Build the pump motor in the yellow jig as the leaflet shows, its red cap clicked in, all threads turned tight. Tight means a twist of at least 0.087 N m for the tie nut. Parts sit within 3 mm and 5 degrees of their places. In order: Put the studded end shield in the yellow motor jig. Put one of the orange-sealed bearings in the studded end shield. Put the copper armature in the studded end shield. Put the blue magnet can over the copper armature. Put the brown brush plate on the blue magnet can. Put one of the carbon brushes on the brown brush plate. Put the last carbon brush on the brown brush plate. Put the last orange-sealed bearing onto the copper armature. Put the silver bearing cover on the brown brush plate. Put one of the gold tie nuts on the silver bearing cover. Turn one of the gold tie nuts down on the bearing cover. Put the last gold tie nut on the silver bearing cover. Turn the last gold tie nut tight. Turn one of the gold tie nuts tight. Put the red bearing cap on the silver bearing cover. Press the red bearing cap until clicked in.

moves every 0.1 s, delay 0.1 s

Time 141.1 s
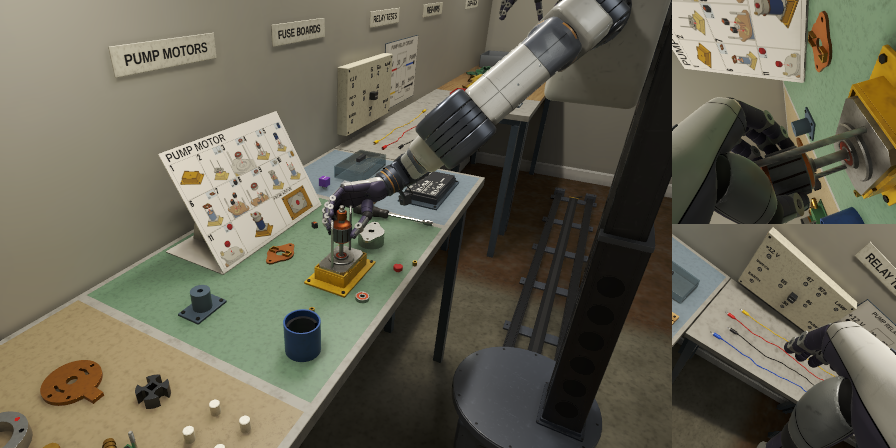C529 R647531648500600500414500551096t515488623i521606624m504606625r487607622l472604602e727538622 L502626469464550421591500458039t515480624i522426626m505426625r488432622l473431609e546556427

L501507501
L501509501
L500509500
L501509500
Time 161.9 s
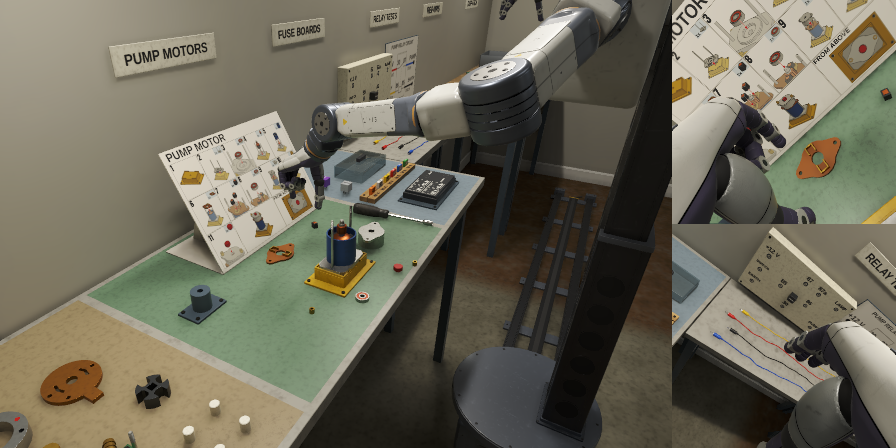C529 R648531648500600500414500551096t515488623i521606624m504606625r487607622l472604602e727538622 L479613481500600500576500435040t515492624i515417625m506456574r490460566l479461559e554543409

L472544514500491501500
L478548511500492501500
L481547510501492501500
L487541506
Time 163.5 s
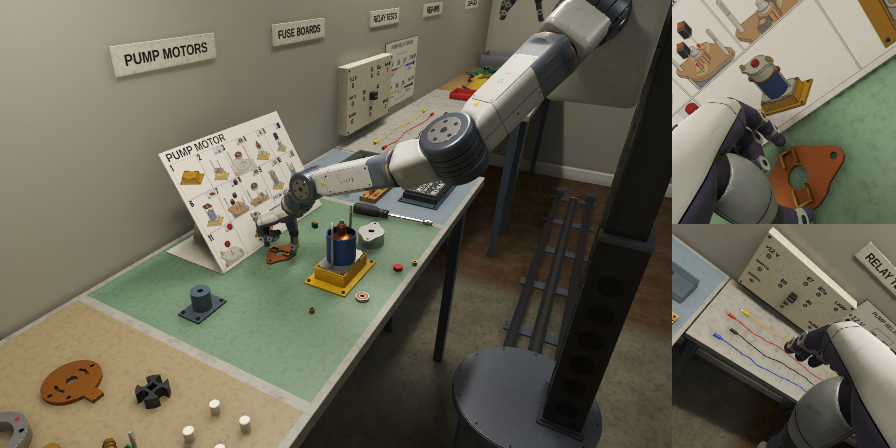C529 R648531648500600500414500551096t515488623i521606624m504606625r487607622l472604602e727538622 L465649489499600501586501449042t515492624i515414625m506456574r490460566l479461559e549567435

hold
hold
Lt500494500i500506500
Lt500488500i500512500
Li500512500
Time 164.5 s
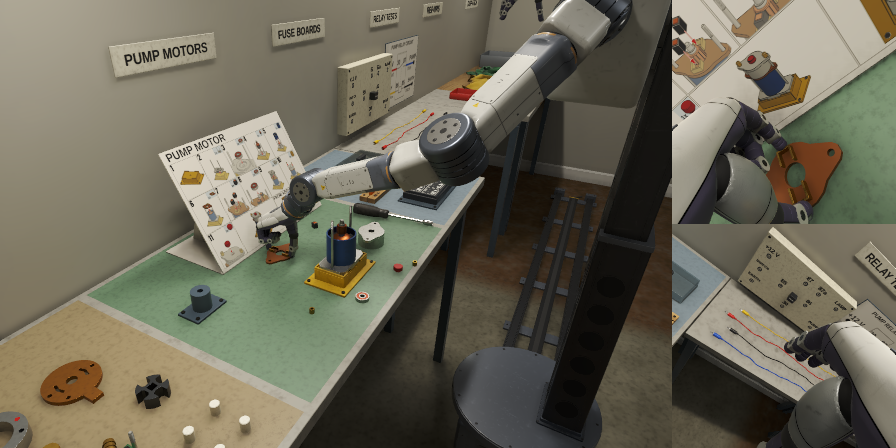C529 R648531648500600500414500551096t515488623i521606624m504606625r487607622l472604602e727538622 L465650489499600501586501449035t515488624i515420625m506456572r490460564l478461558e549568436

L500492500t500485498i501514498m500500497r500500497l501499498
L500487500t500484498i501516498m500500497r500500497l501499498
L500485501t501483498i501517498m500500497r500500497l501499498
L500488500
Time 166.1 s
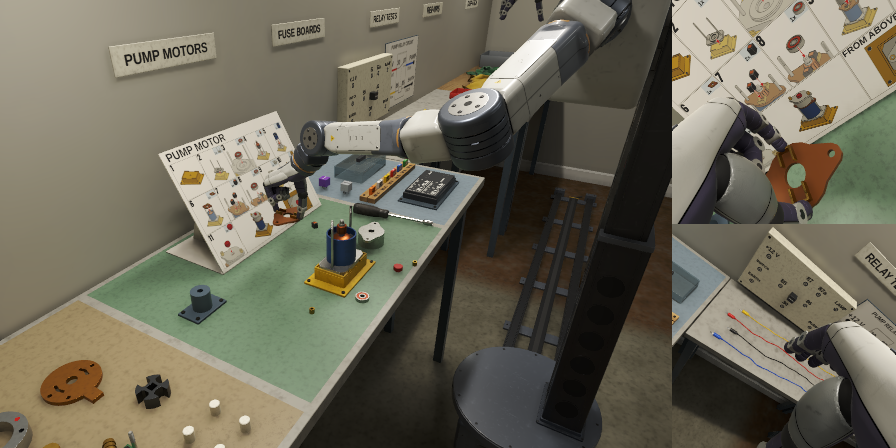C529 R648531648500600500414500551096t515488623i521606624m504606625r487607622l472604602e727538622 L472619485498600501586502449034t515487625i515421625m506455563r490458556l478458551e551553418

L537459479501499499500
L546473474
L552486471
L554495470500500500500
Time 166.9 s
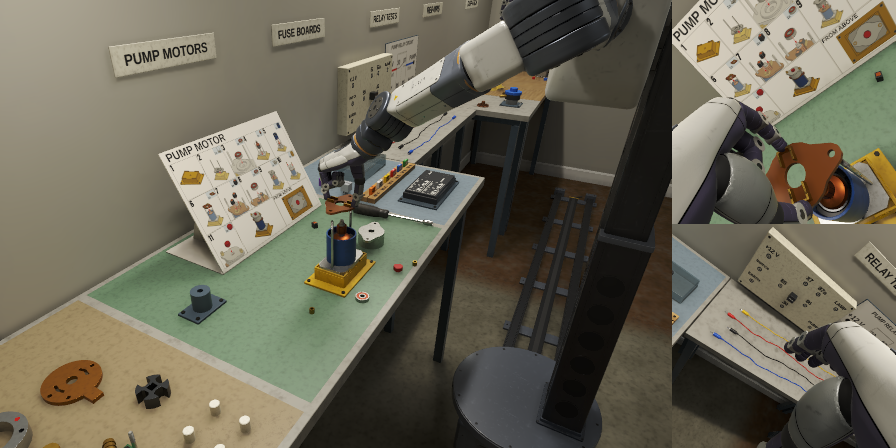C529 R648531648500600500414500551096t515488623i521606624m504606625r487607622l472604602e727538622 L502607468498600502587503450034t515487625i515421625m506455563r490458556l478458551e563515397

L500504499500500499500
hold
hold
L500501500
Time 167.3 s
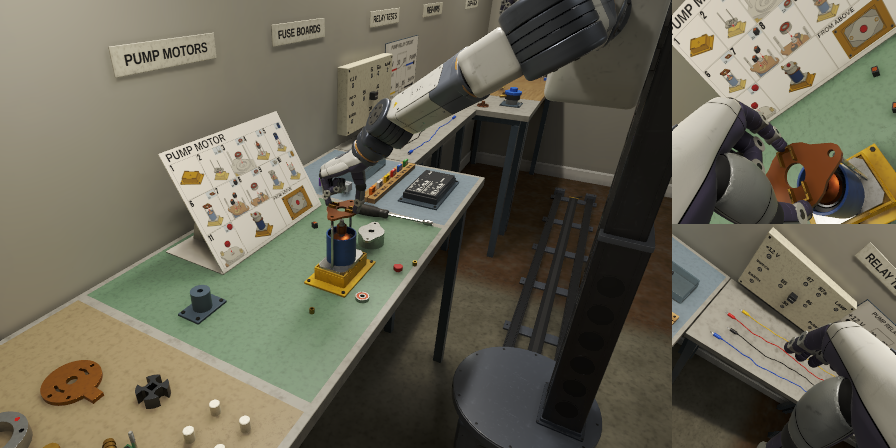C529 R648531648500600500414500551096t515488623i521606624m504606625r487607622l472604602e727538622 L502609468499600502587502450034t515487625i515421625m506455563r490458556l478458551e563516397

L500504501
L500505501
L500504501
hold
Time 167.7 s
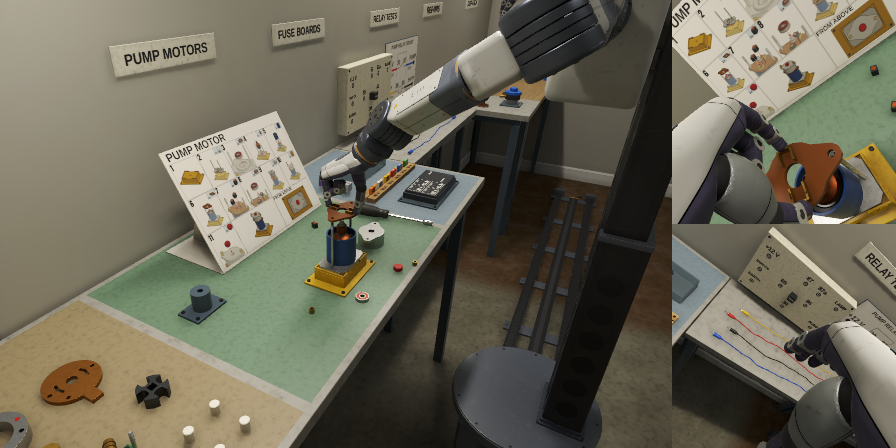C529 R648531648500600500414500551096t515488623i521606624m504606625r487607622l472604602e727538622 L502610468499600502587502450034t515487625i515421625m506455563r490458556l478458551e562517397

L499501500
hold
L499500499
L500500499
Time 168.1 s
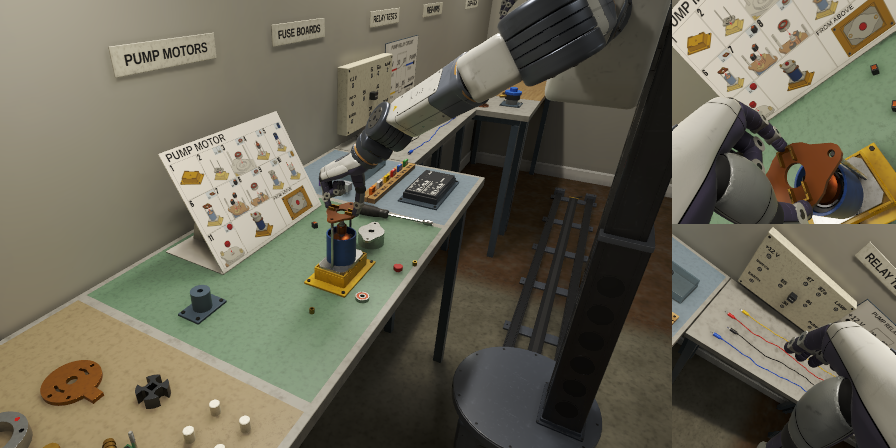C529 R648531648500600500414500551096t515488623i521606624m504606625r487607622l472604602e727538622 L502611468499600502587502450034t515487625i515421625m506455563r490458556l478458551e562518397

L501500499
L502501500
hold
L501501501
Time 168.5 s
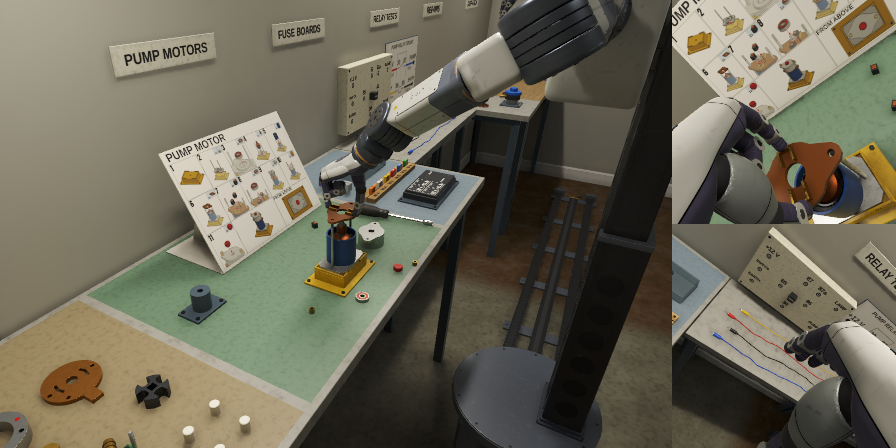C529 R648531648500600500414500551096t515488623i521606624m504606625r487607622l472604602e727538622 L502611468499600502587502450034t515487625i515421625m506455563r490458556l478458551e562517397

L500502501
hold
L499501500
hold
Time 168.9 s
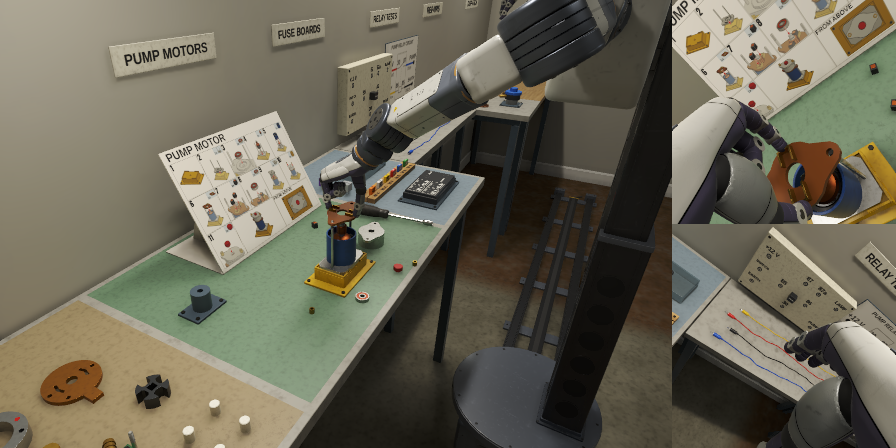C529 R648531648500600500414500551096t515488623i521606624m504606625r487607622l472604602e727538622 L502611468499600502587502450034t515487625i515421625m506455563r490458556l478458551e562518397

hold
L500507500
L500514500
L500520500
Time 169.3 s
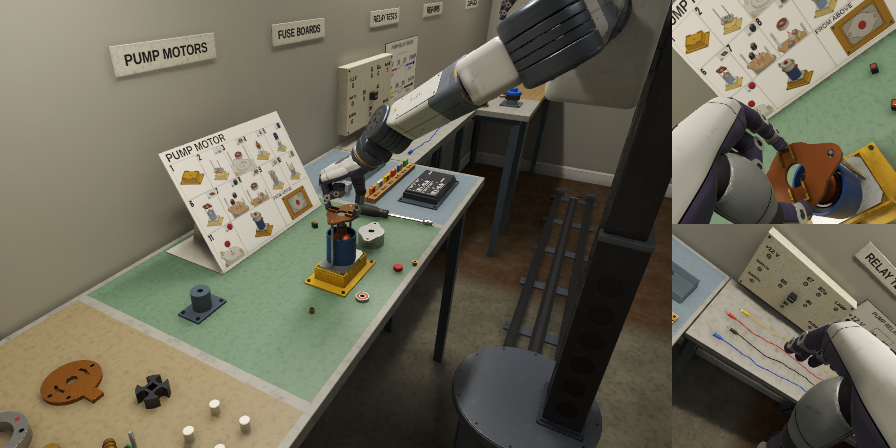C529 R648531648500600500414500551096t515488623i521606624m504606625r487607622l472604602e727538622 L502613468499600502587502450034t515487625i515421625m506455563r490458556l478458551e562519397

L500520500
L500518500
L500516500
L500511500
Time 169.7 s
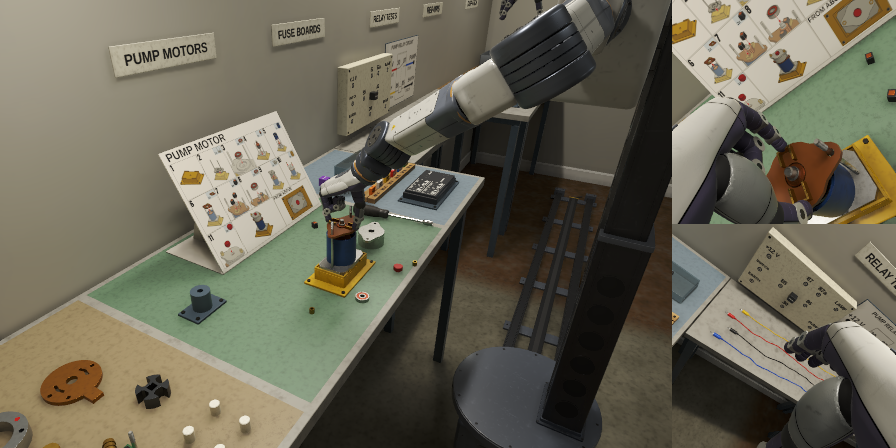C529 R648531648500600500414500551096t515488623i521606624m504606625r487607622l472604602e727538622 L502620468499600502587502450034t515487625i515421625m506455563r490458556l478458551e562525398

L500507500
L500503500
L500502500
hold
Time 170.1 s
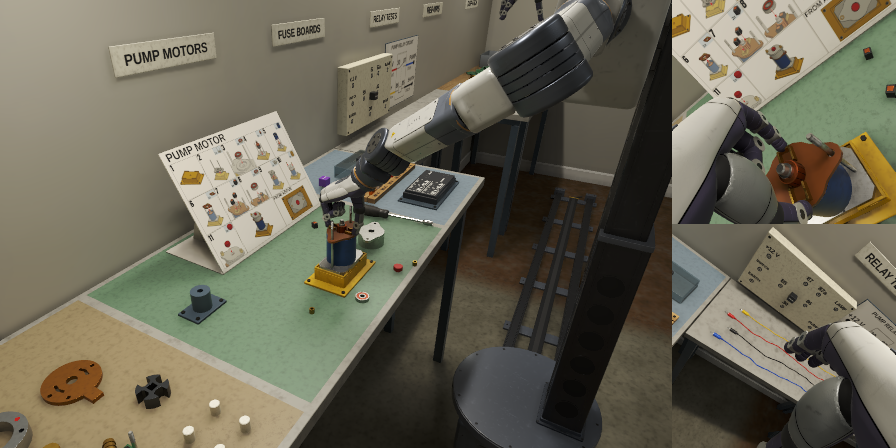C529 R648531648500600500414500551096t515488623i521606624m504606625r487607622l472604602e727538622 L502623468499600502587502450034t515487625i515421625m506455563r490458556l478458551e562528399

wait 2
Lt501491499i501508499
Lt501500500i500501500
Lt500502500i500498500
Lt500504500i500496500
Lt500508500i500492500m500501503r500501502l500501501
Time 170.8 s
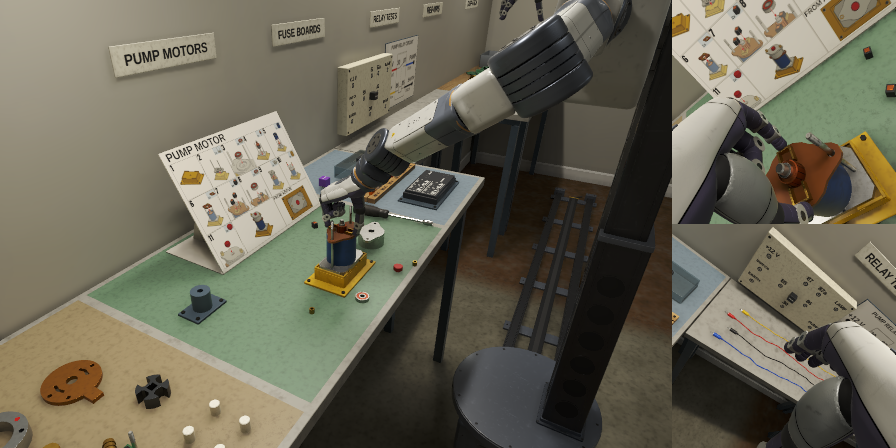C529 R648531648500600500414500551096t515488623i521606624m504606625r487607622l472604602e727538622 L502623468499600502587502450037t515489625i515419625m506455563r490458556l478458551e562528399

Lt500508500m500500506r500502506l501503503
Lt500505500m500500506r500501505l501502506
Lt500501500i500499500m500500506r500501503l501501504
L500496500t500499500m500500505r500500502l500500502
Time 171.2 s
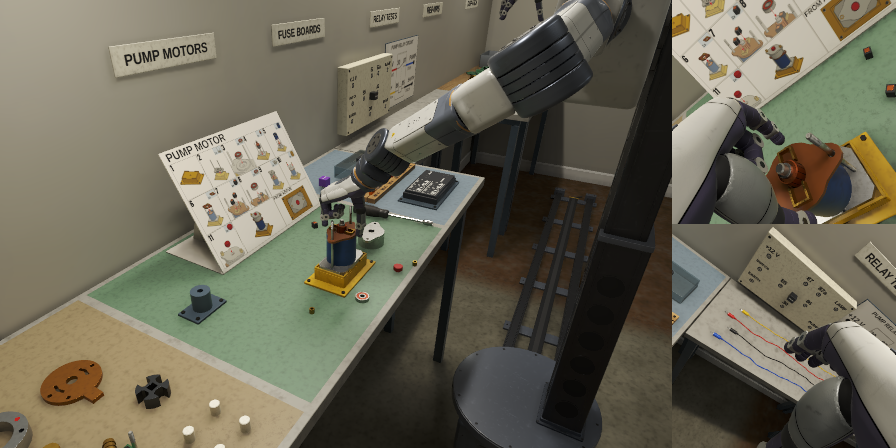C529 R648531648500600500414500551096t515488623i521606624m504606625r487607622l472604602e727538622 L502623468499600502587502450048t515496625i515412625m506456569r490459561l478460555e562528399

L500488500m500501505r500500502l500500502
L500477500
L500469500r500500502
L501468500r500500502l501500502
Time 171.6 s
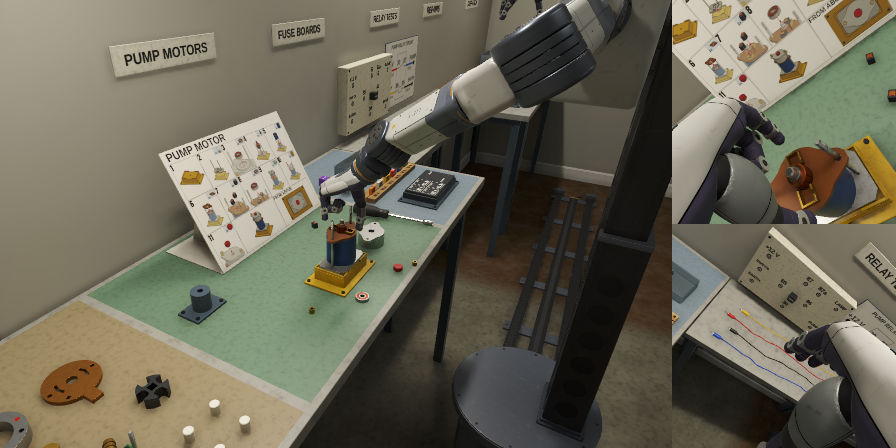C529 R648531648500600500414500551096t515488623i521606624m504606625r487607622l472604602e727538622 L502617468499600502587502450046t515495625i515412625m506457574r490459563l478460557e562525398

L500474500r500500502
L500484500r500500502
L500493500
hold
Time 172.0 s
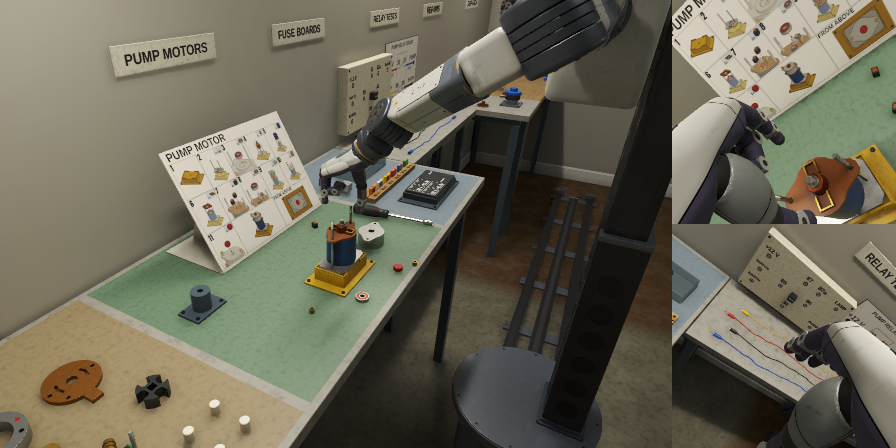C529 R648531648500600500414500551096t515488623i521606624m504606625r487607622l472604602e727538622 L502608468499600502587502450046t515495625i515412625m506457574r490459565l479460559e563516397

hold
L500500500
L499499502500499500500t500495500i500506500
L497497510500495500500t500489500i500512500
L494495520500491500500i500512500
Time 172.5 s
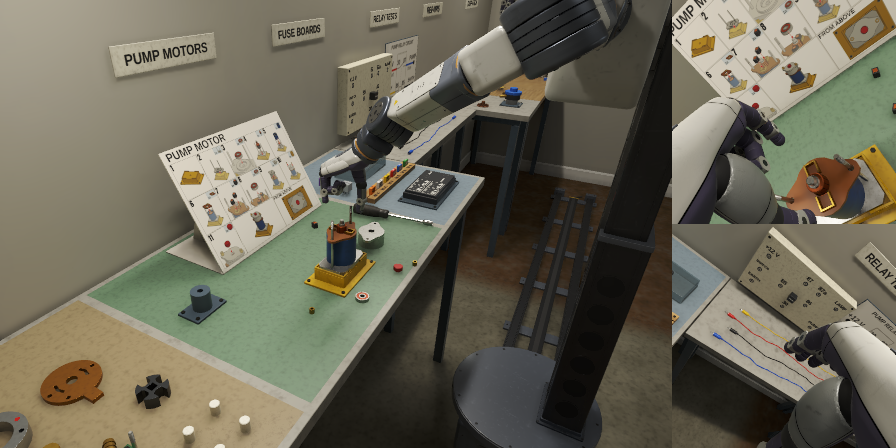C529 R648531648500600500414500551096t515488623i521606624m504606625r487607622l472604602e727538622 L502608468499600502587502451043t515493625i515415625m506457574r490459566l479460559e563516397

L490493532500485500500t500490500i500512500
L487492540500482500500t500491500i500511500
L486493545500480500500t500491500i500505500e483564526
L485495546500480501500t500495500i500502500
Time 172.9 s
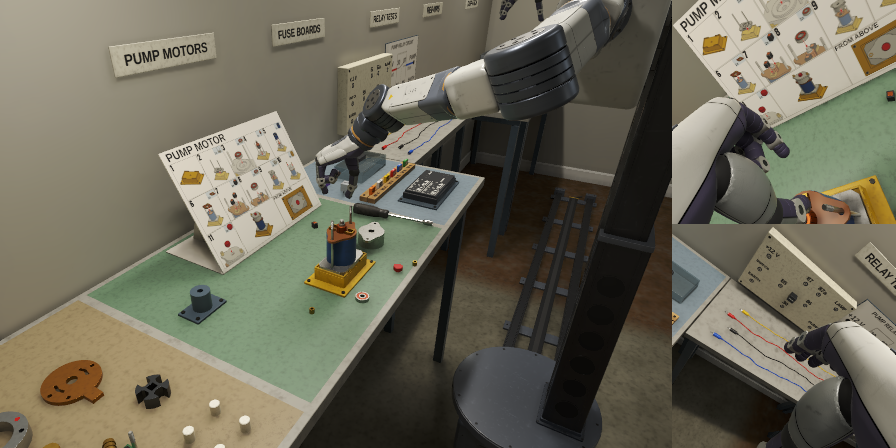C529 R648531648500600500414500551096t515488623i521606624m504606625r487607622l472604602e727538622 L498606480499600502595502469023t515481625i515429625m506457574r490459566l479460559e560530400

L485498547500479501500t500497499i500506499m500500499
L486501545499479500500t500497500i500502500m500499500
L487505543499479500500t500495499i500505499
L488510540499480500500t500498500i500499500m500500501
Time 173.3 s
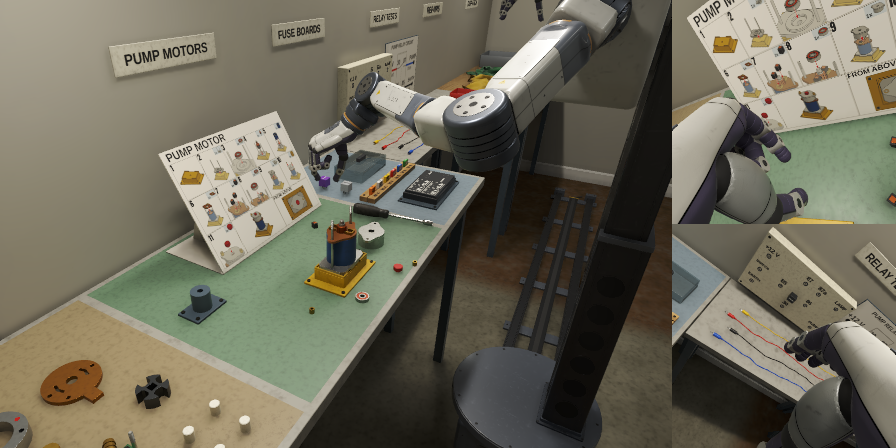C529 R648531648500600500414500551096t515488623i521606624m504606625r487607622l472604602e727538622 L493605498498600501600502495016t515476624i515433625m506456574r490459566l479460559e552553416

L490517536500480501500t500496499i500505499m500500499
L491523532499480501500t500501500i500498500m500500501
L492531528499479501500
L493536524499479500500i500497501m500500501
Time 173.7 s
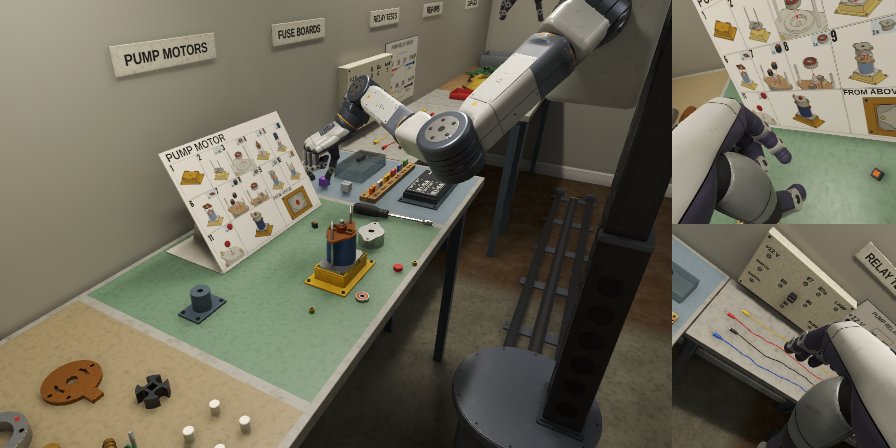C529 R648531648500600500414500551096t515488623i521606624m504606625r487607622l472604602e727538622 L489612511497600500598502521013t515473624i515434625m506456574r490459566l479460559e548567437

L493541521500480500500e502519545
L494543519500480501500e503516545
L494544519500480501500
L495543518500481501500
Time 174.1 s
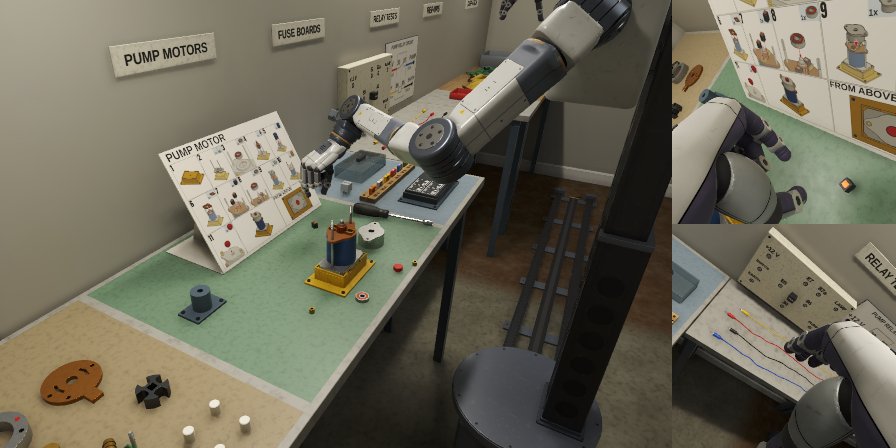C529 R648531648500600500414500551096t515488623i521606624m504606625r487607622l472604602e727538622 L486627519497600499588503547015t515474624i515432626m506456575r490459566l479460559e548575455

L496537513500487500500
L498530506
L499517500500498500500
L500507499
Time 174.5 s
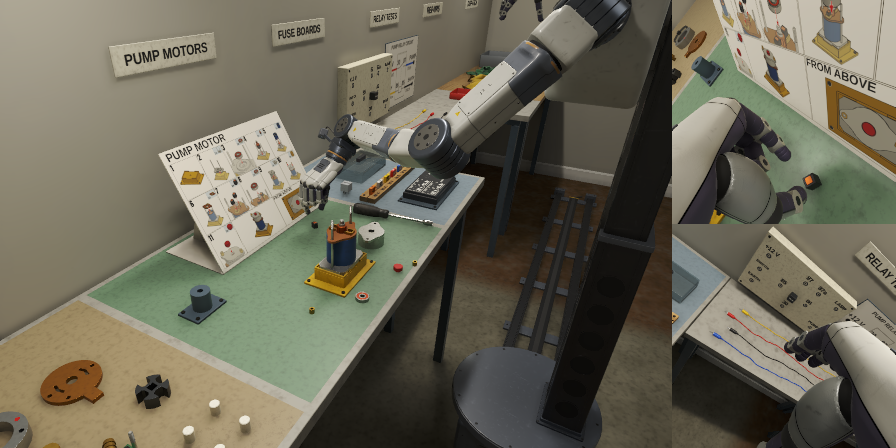C529 R648531648500600500414500551096t515488623i521606624m504606625r487607622l472604602e727538622 L485640524498600499580503559015t515474624i515432626m506456575r490459566l479460559e551579469

hold
hold
hold
L500509500
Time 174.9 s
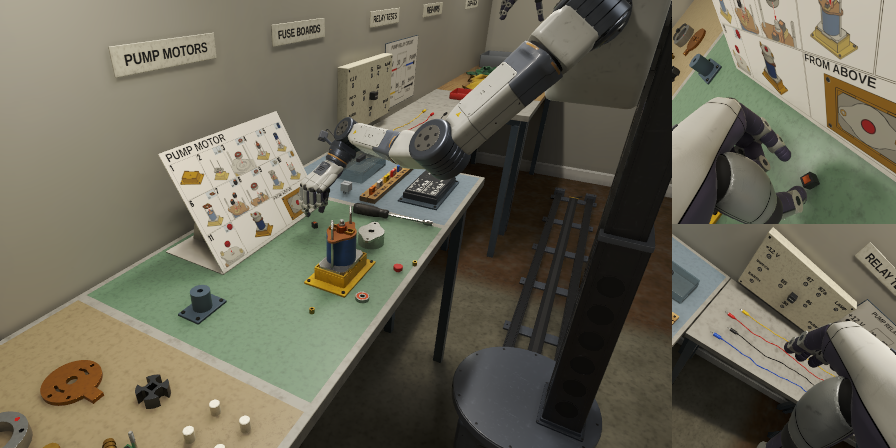C529 R648531648500600500414500551096t515488623i521606624m504606625r487607622l472604602e727538622 L485641523498600499580503560015t515474624i515432626m506456575r490459566l479460559e551580470

L500517500
L501522500
L500520500
L500513500
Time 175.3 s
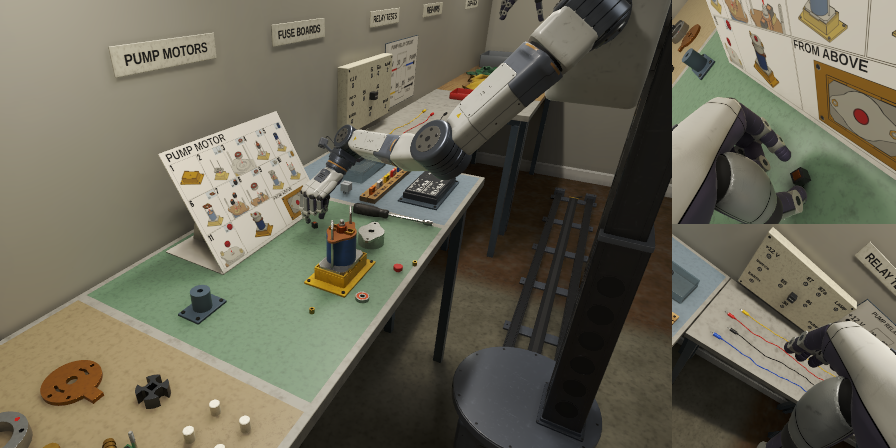C529 R648531648500600500414500551096t515488623i521606624m504606625r487607622l472604602e727538622 L485647523498600499580503560015t515474624i515432626m506456575r490459566l479460559e552580471

hold
hold
hold
Lt500496501i500506500
hold
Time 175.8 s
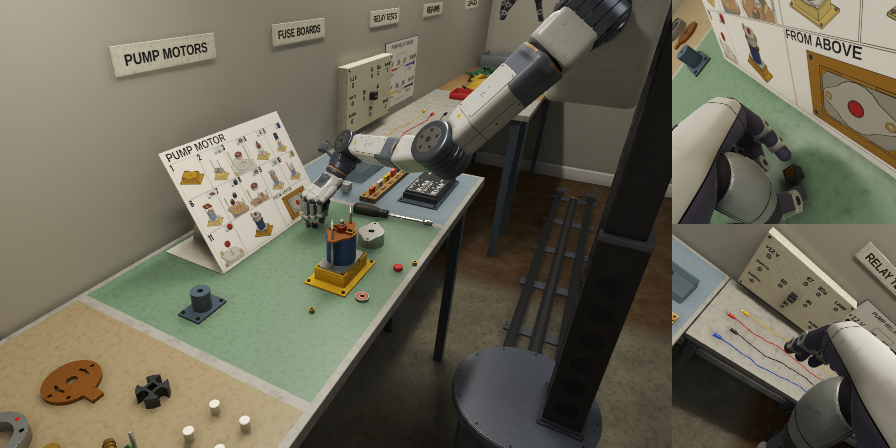C529 R648531648500600500414500551096t515488623i521606624m504606625r487607622l472604602e727538622 L485649523498600499580503560015t515474624i515432626m506456575r490459566l479460559e553581472

Lt500495500i500506500
Lt500494500i500506500
Lt500494500i501506500
Lt500495500i501506500
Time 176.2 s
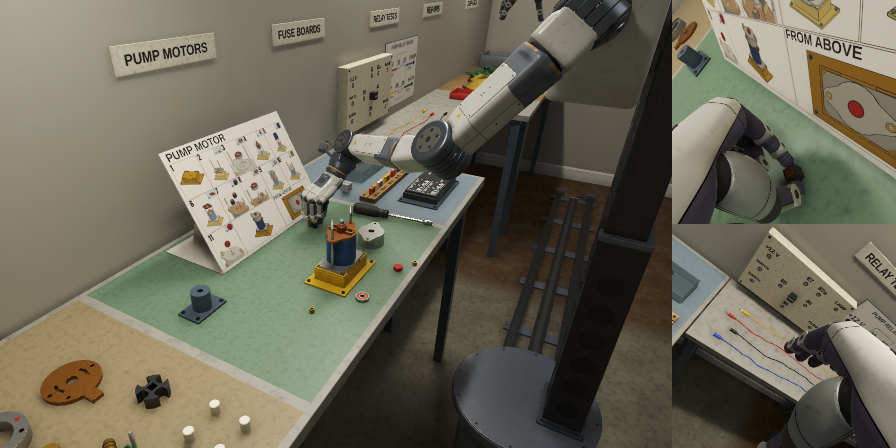C529 R648531648500600500414500551096t515488623i521606624m504606625r487607622l472604602e727538622 L485649523498600499580503560005t515468625i515440626m506456575r490459566l479460559e553581472

Lt500495500i501506500
Lt500496499i500505499
Lt500491497i501509496m500500498r500500499l500500499
Lt501486495i502513494m500500497r500500497l500500497
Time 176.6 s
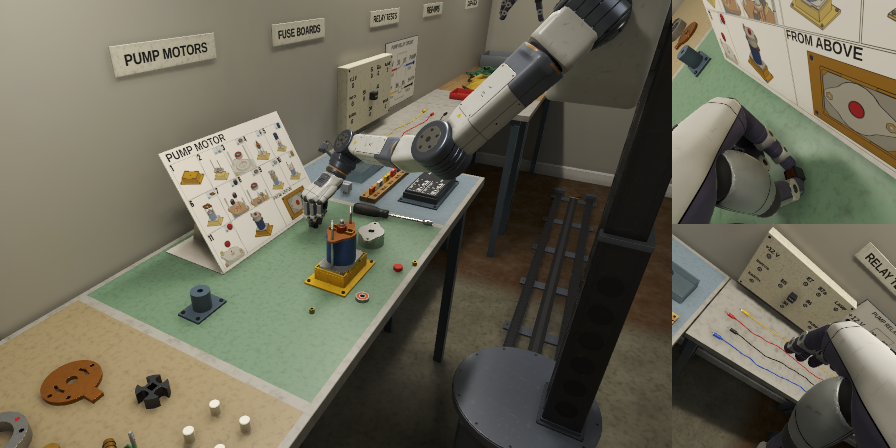C529 R648531648500600500414500551096t515488623i521606624m504606625r487607622l472604602e727538622 L485649523498600499580503560002t515466625i516443627m506456575r490459566l479460559e553581472

L500500500m500500497
L500496500t502485495i502514495m500500497r500500497
L500492500m500500497r500500497l501499498
L500487500m500500497l501499498
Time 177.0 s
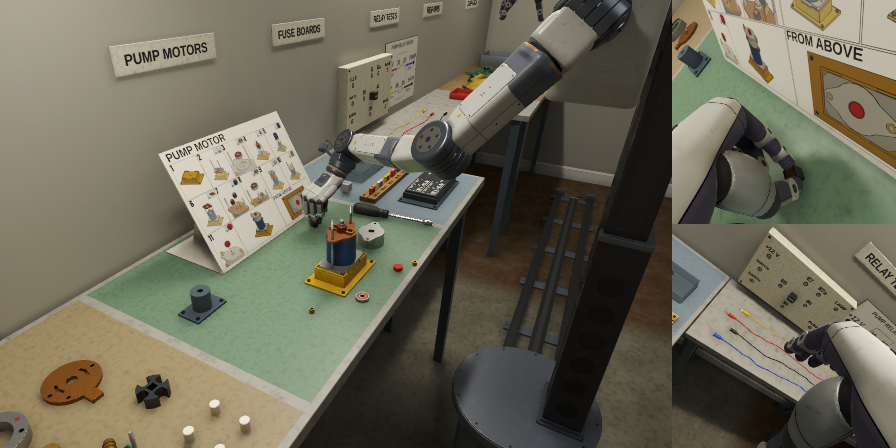C529 R648531648500600500414500551096t515488623i521606624m504606625r487607622l472604602e727538622 L485648523498600499580503560000t515465624i516443626m507456571r490460562l478460556e553581472

L500485500t502487496m500500497r500500497l501499498
L500489500
Lm500500497r500499497l500500498
L500499500
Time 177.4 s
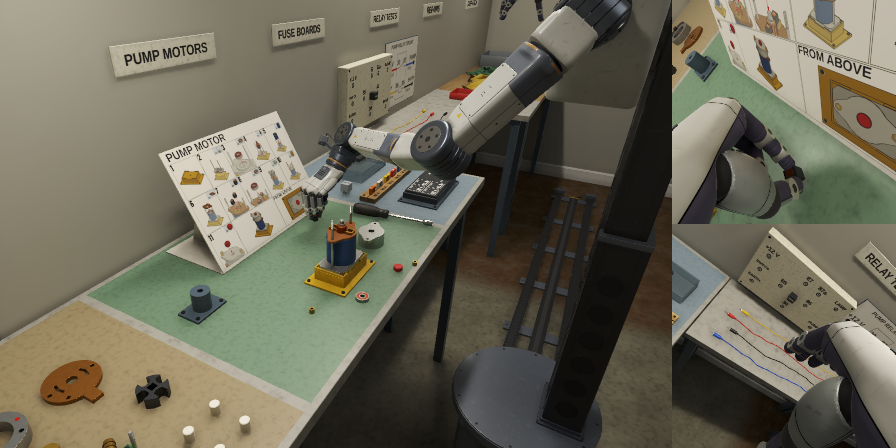C529 R648531648500600500414500551096t515488623i521606624m504606625r487607622l472604602e727538622 L485644523498600499580503560000t515465625i516443626m507456568r490459559l479459554e552580471

hold
Lm500500497r500499498l500499498
L501499499498500502500e498498499
L502496496495499506500
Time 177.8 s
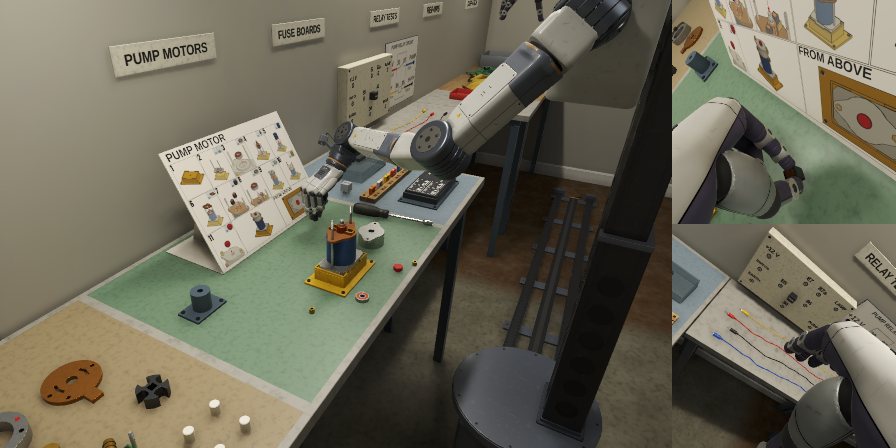C529 R648531648500600500414500551096t515488623i521606624m504606625r487607622l472604602e727538622 L485644523498600499580503560000t515465625i516443626m507456565r490458557l478459552e552580470

L504493493491498510500
L505492490488497513500
L507491489487497515500
L506490488486497517500
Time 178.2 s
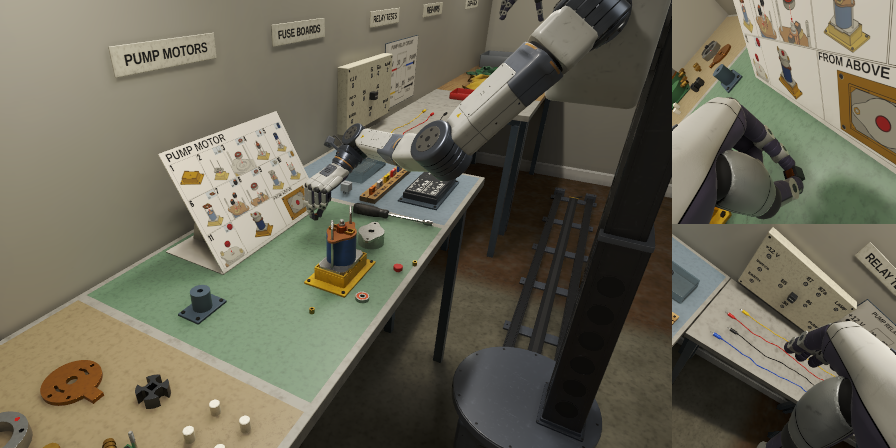C529 R648531648500600500414500551096t515488623i521606624m504606625r487607622l472604602e727538622 L486641520484598487577521560000t515465625i516443626m507456564r490458556l478458551e552581470

L506490488486496517500
L506490487486496516500
L507490485485496516500
L507489484485496516500
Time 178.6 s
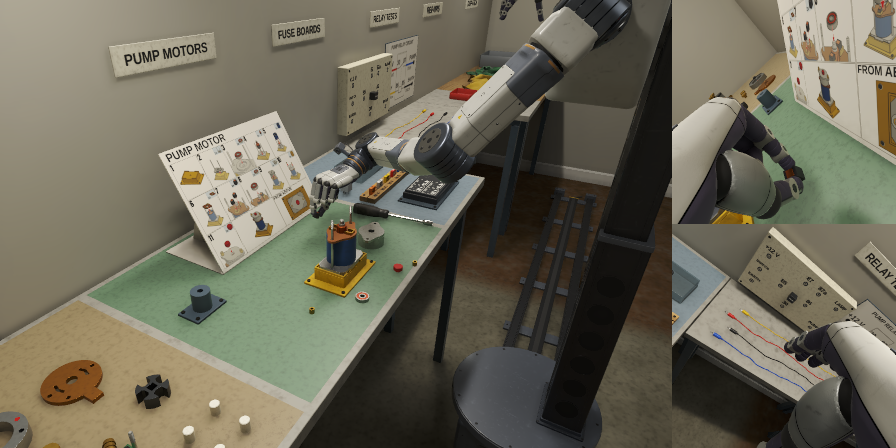C529 R648531648500600500414500551096t515488623i521606624m504606625r487607622l472604602e727538622 L487637515465588469567547558000t515465625i516443626m507456564r490458556l478458551e554582471

L507488483485495515500
L507486481485494515500e500500503
L507484477485494514500e502502499
L507480473486493513500e517513493
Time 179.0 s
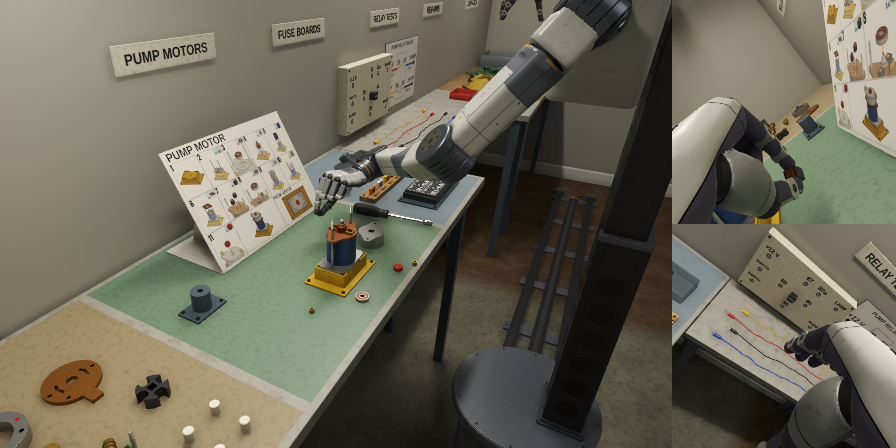C529 R648531648500600500414500551096t515488623i521606624m504606625r487607622l472604602e727538622 L490631507451572450552569550000t515465625i516443626m507456564r490458556l478458551e555583473

L509476466489492509500e531522484
L512470459495490504500e536524473
L511466454502490498500e530517466
L508467457510490493500e522511466
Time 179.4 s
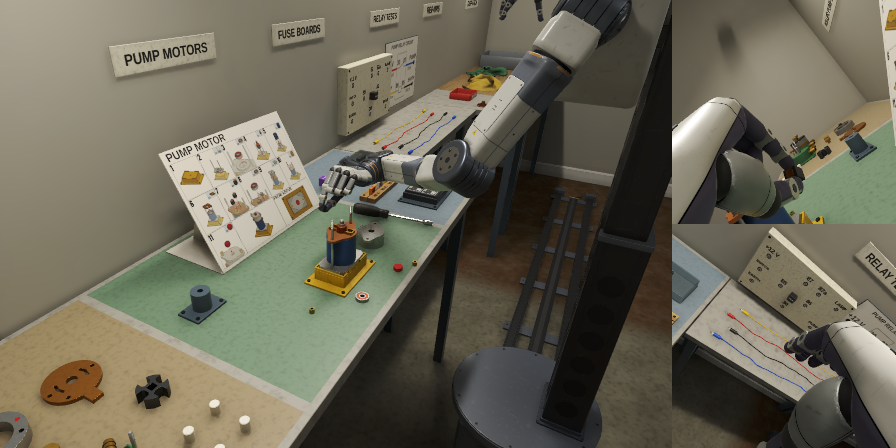C529 R648531648500600500414500551096t515488623i521606624m504606625r487607622l472604602e727538622 L493621494451561438539579547000t515465625i516443626m507456564r490458556l478458551e564589467

L505471463515492491500e519507472
L504476470517494490500e519508482
L504480475518495489500e522509493
L504483478518496489500e522510503
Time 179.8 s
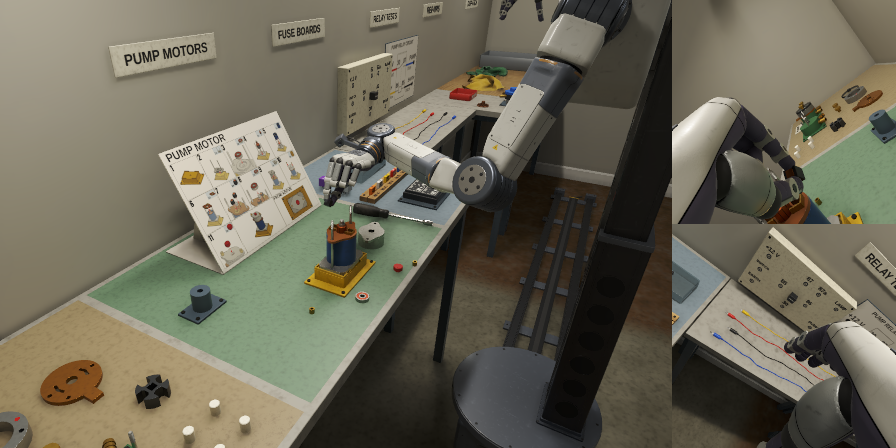C529 R648531648500600500414500551096t515488623i521606624m504606625r487607622l472604602e727538622 L496611481465577447543564564000t515465625i516443626m507456564r490458556l478458551e572593456

L503484480518496490500e521510510
L503487481518496490500e518510516
L502496483516496491500e516508517
L501515487511497493500e515506511
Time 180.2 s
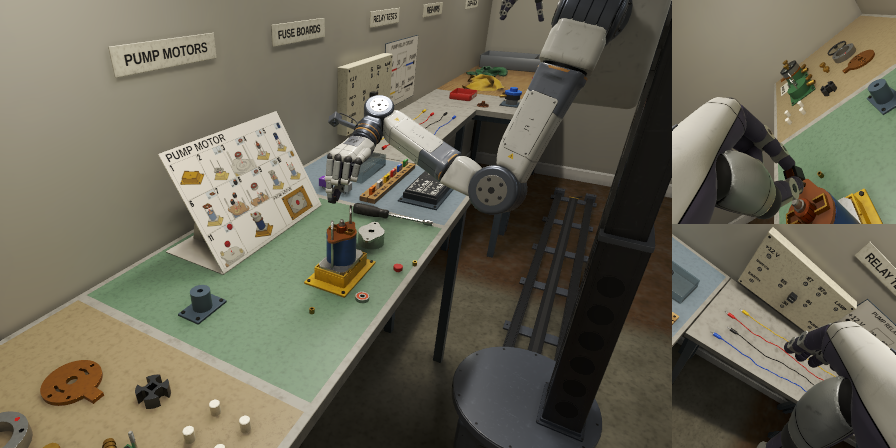C529 R648531648500600500414500551096t515488623i521606624m504606625r487607622l472604602e727538622 L498606474480592466546539579000t515465625i516443626m507456564r490458556l478458551e580597459

L500529493506499496500e513504503
L500533497
L501525499501500500500
L501513500
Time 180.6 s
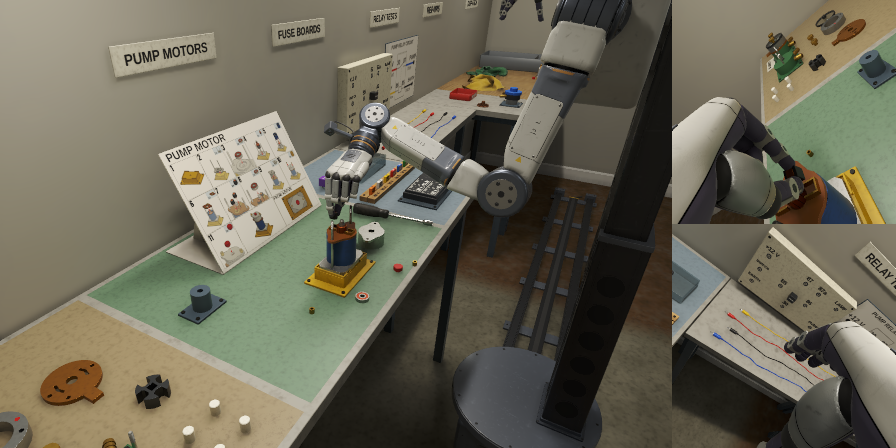C529 R648531648500600500414500551096t515488623i521606624m504606625r487607622l472604602e727538622 L498616471485595473547530583000t515465625i516443626m507456564r490458556l478458551e585598461

L500504500
hold
hold
L501502500
L501504499
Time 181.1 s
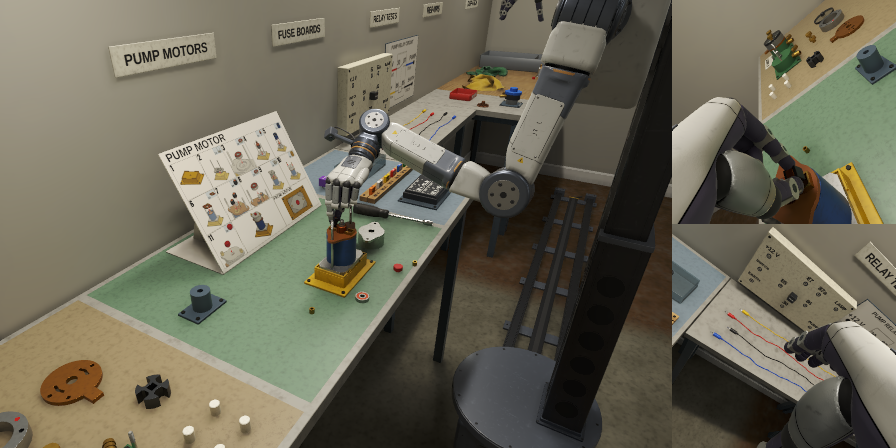C529 R648531648500600500414500551096t515488623i521606624m504606625r487607622l472604602e727538622 L498618471485595474547530583000t515465625i516443626m507456564r490458556l478458551e586599461

L502504499
L501503500
L501501502
L501501503501501500500
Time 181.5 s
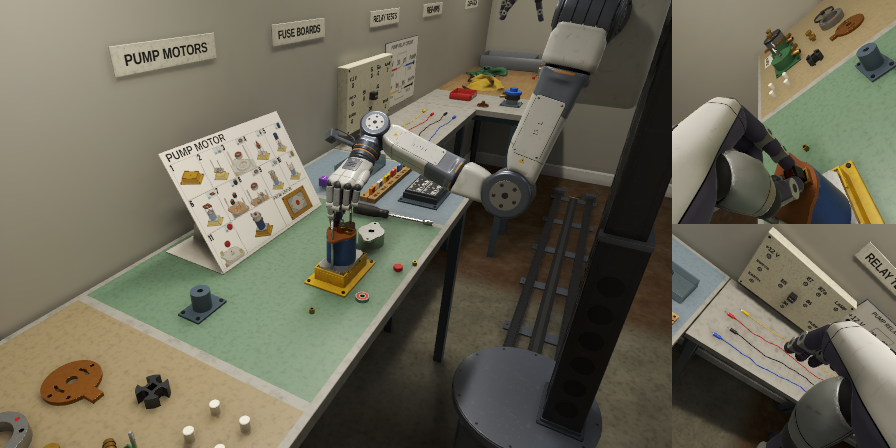C529 R648531648500600500414500551096t515488623i521606624m504606625r487607622l472604602e727538622 L499619471485595474547530583000t515465625i516443626m507456564r490458556l478458551e587599461

L500500500507501496500
L498500497513500492500
L497501495517500490500
L497501495517500490500
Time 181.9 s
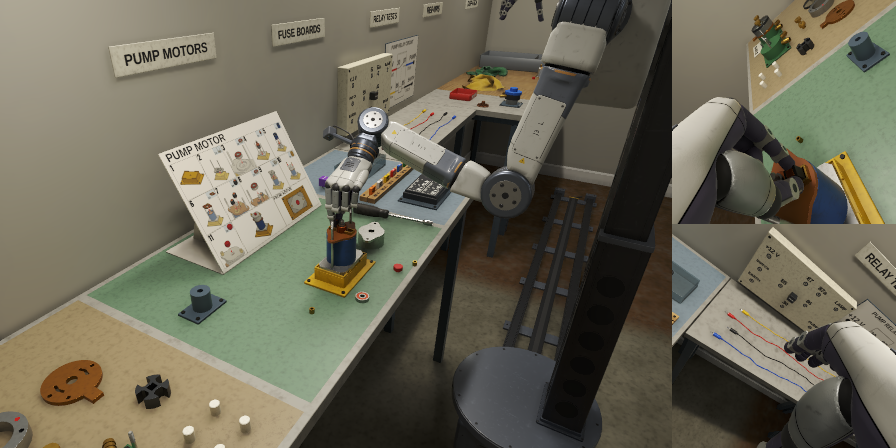C529 R648531648500600500414500551096t515488623i521606624m504606625r487607622l472604602e727538622 L499620471491598484549518585000t515465625i516443626m507456564r490458556l478458551e586599462

L498502496512500494500
L498501498
L499503499
hold
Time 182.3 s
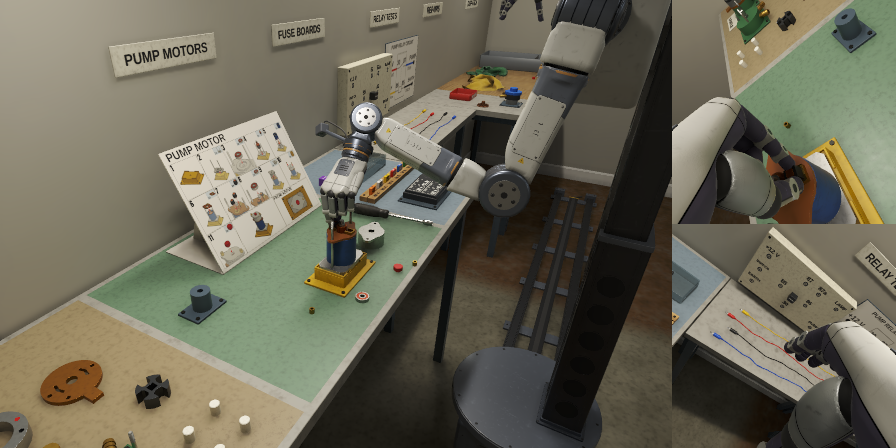C529 R648531648500600500414500551096t515488623i521606624m504606625r487607622l472604602e727538622 L498620471498600498549503587000t515465625i516443626m507456564r490458556l478458551e585599463

L500502500
L500501500
hold
hold
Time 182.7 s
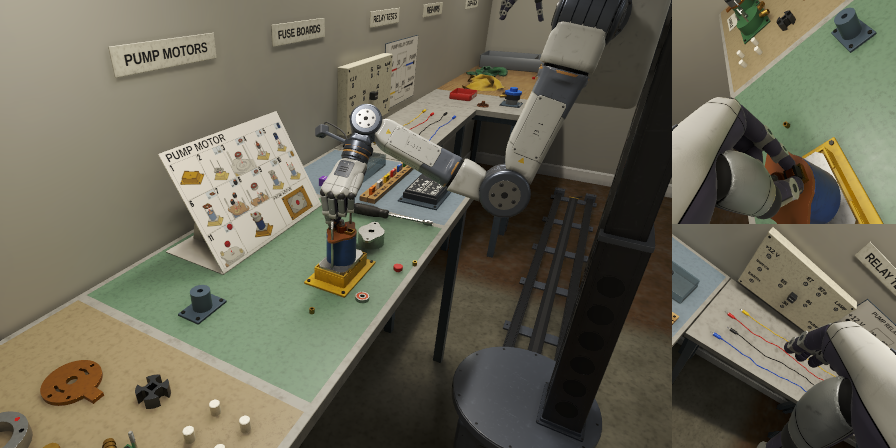C529 R648531648500600500414500551096t515488623i521606624m504606625r487607622l472604602e727538622 L498621470498600497549503587000t515465625i516443626m507456564r490458556l478458551e585599463

Lt501493498i501507498
Lt499500500i500501500
Lt500502500i500498500
Lt500504500i499496500
Lt500507499i499492499m500500502r500501502l500501501
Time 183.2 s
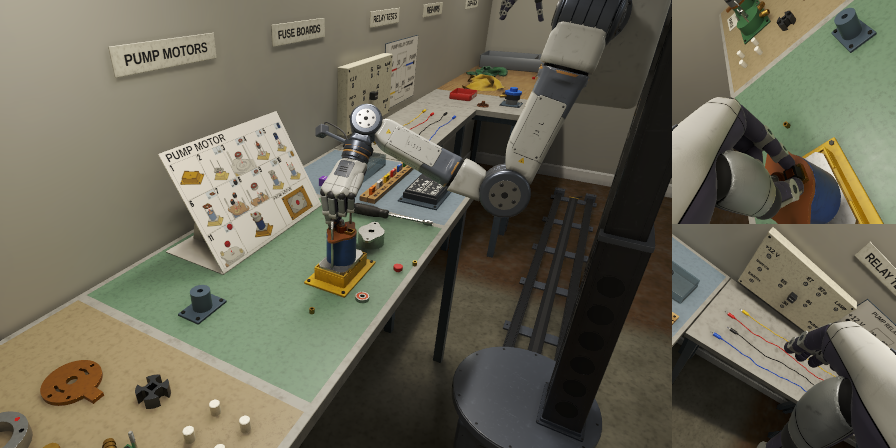C529 R648531648500600500414500551096t515488623i521606624m504606625r487607622l472604602e727538622 L498621470498600497549503587003t515466625i516442626m507456564r490458556l478458551e585599463

Li499492499m500501505r500503503l501503503
Lt500503500i499495500m500501504r500501506l501502505
Li500499500m500500507
L500495500r500500504l500500502
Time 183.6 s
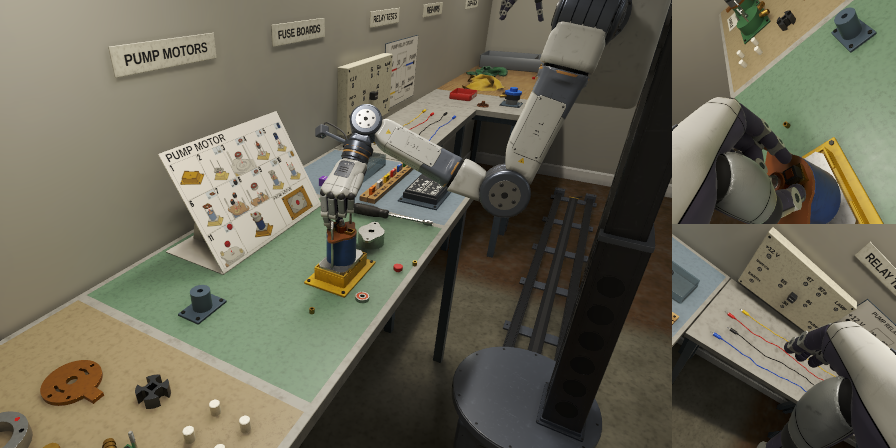C529 R648531648500600500414500551096t515488623i521606624m504606625r487607622l472604602e727538622 L498621470498600497549503587012t515473624i515434625m507457567r490460559l479461554e585599463

L500488500l500500502
L500478500m499500502r500500502e491497498
L500471500m499500502r500500502e487496498
L500470500r500500502l500500502
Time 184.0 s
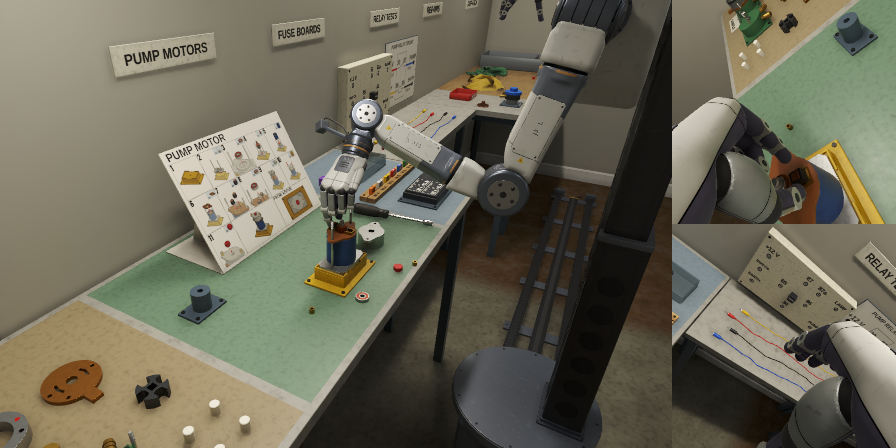C529 R648531648500600500414500551096t515488623i521606624m504606625r487607622l472604602e727538622 L498617470498600497549503587012t515472624i515434625m507456572r490460563l478461557e584598463

L500476500r500500502
L500485500500500499500
L500493500l501500501
hold
